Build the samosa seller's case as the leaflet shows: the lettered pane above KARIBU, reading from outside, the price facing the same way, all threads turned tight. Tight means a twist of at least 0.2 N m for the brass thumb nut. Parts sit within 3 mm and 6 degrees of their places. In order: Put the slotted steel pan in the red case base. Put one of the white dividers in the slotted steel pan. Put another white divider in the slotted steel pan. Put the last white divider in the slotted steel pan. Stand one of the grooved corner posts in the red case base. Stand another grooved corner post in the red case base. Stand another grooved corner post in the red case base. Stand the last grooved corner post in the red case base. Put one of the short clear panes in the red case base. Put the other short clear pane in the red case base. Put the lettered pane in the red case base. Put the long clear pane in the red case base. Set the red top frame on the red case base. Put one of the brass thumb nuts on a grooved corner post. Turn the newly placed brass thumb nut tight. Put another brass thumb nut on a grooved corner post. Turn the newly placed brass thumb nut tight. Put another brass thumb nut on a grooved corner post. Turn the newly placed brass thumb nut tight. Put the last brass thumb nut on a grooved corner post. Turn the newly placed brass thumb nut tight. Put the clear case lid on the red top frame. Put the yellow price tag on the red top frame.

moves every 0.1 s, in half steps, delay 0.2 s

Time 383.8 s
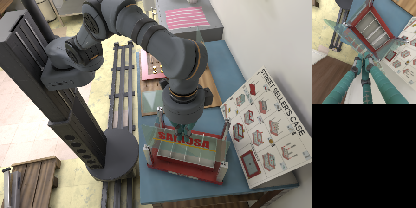C551 R507637328501600499528500596009e463557368

R496512499
R496512499500500497500
R498512499
R500512500
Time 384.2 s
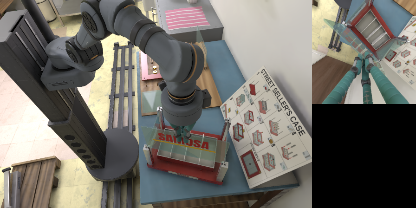C551 R506638328502600499528500596009e462556368

R499510502
R499506502
R497504500502500501500
R500506500502500504500
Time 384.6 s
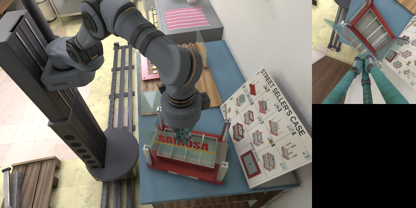C551 R506641328503600499527500596009e462556368

R503510500500500506500
hold
hold
hold
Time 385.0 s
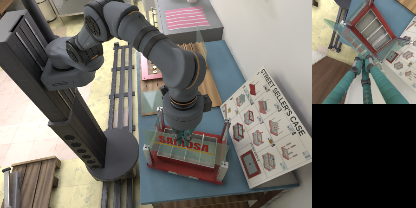C551 R507643327500600500527500596009e463558367

hold
hold
R500526500
R500554500
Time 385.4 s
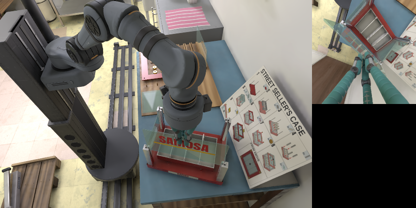C551 R507643327501600499527500596009e463558367

R500572500
R500578500
R500580500
R498576499
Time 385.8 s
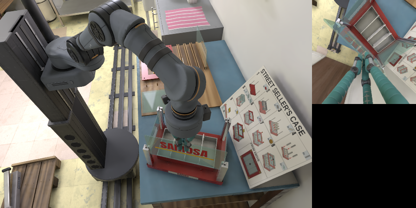C551 R507654327500600500527500596009e465561366

R500570500
R500564500
R500548500
R500532500
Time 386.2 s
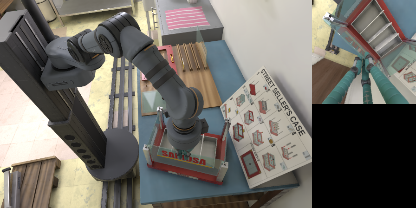C551 R507673327500600500527500596009e470570363

R500516500
hold
hold
R500500500500500500519
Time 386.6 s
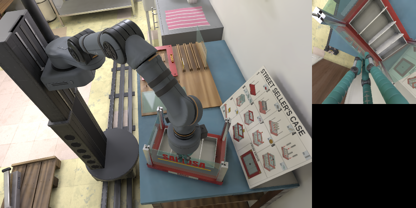C551 R507677327500600500527500596009e471572362

hold
hold
hold
hold
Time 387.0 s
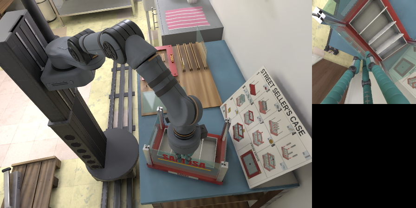C551 R507677327500600500527500596021e471572362

hold
hold
hold
R500472500
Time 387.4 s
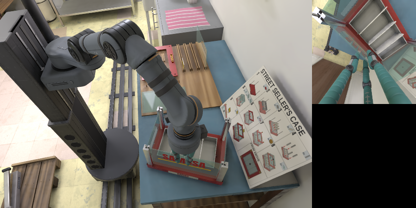C551 R507677327500600500527500596028e471572362

R500446500
R500430500
R500434503500502500510
R505452515502504501500
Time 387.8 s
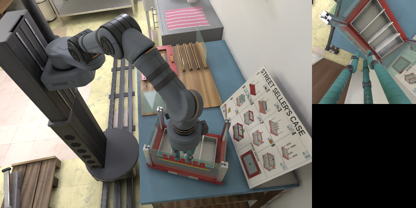C551 R507668327500600499527500596028e469567363

R514474533502508501500
R525494560500516500500
R533504581500524500500
R539508599500528500500
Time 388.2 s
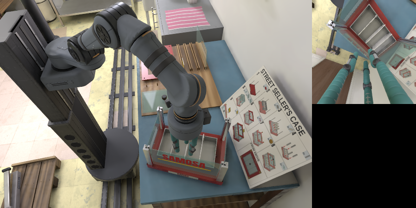C551 R509661332500600500532500595038e468564367

R541508603500530500500
R542508604500530500500
R544506606500530500500
R542506604501530498500
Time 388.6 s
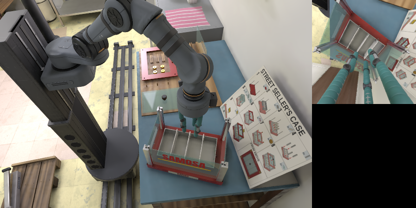C551 R517662353501600500551500586038e473560380

R541508606503530500500
R542508604500530500500
R542508604500530500500
R544508606501530498500
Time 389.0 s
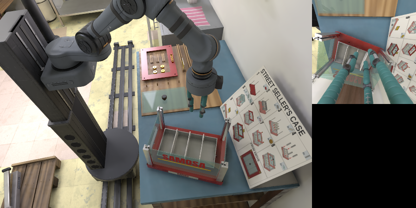C551 R527664375501600500569499572038e479560394

R544508606501532498500
R544508606501532498500
R542508604501530498500
R542508604500530500500
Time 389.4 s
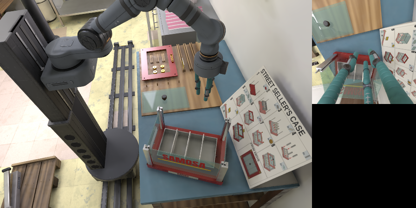C551 R536666398501600500584499554038e485562409

R542508604500530500500
R543508607501530498500
R544508606501530498500
R542508604501530498500
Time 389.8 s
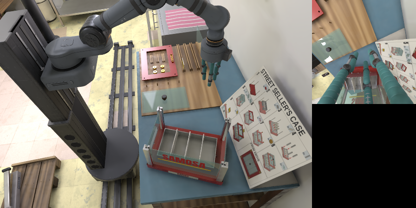C551 R546668424501600500595499531038e492570427

R540508595500528497500
R532506577501522498500
R523504554501516498500
R513500524
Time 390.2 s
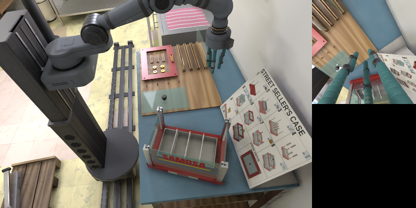C551 R554669443502600500599498513038e495579437

hold
hold
R500500500
B500501500
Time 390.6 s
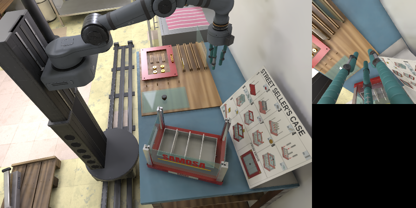C551 R556669447502600500600498508038e497585441

B500506500
B500517500
B500529500
B500541500
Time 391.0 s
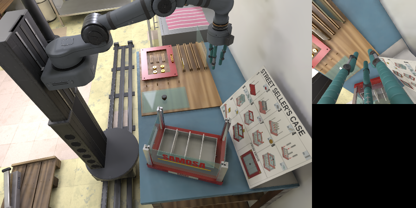C551 R556669449503600501600497508038e497584442

B500550500
B500557500
B500562500
B500565500
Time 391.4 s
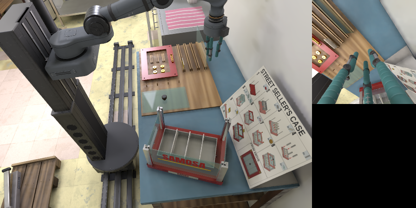C551 R554669471503600501600497508038e495584464

B501565500
B501563500
B500559500
B500552500
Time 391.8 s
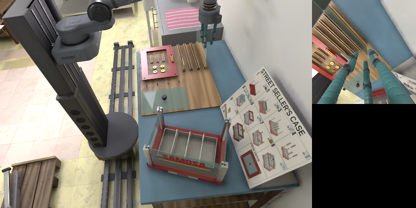C551 R552669496503600500600497508038e493584485

B500544500
B500533500
B500522500
B500510500
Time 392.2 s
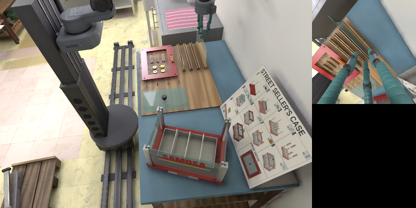C551 R550669517503600500600497508038e491584509

hold
hold
hold
hold
